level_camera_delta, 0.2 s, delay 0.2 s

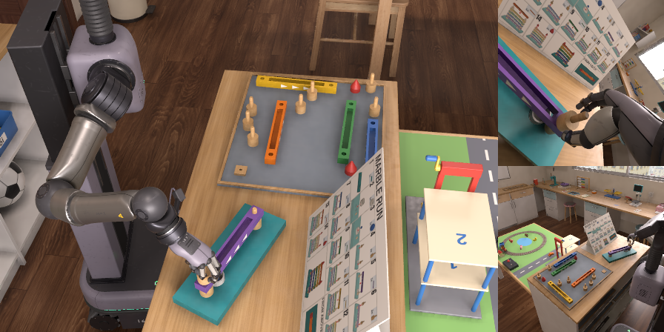R -135 1030 707, 0 100 1, 86 0 -51, 42, tips 13 12 105, 19 67 105, 3 65 105, -9 34 56. Base. Camera 1961, -2 71 70, 100 3 0

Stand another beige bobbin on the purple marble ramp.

R518447537500502501501t499500500i501500500m502501500 B500500500
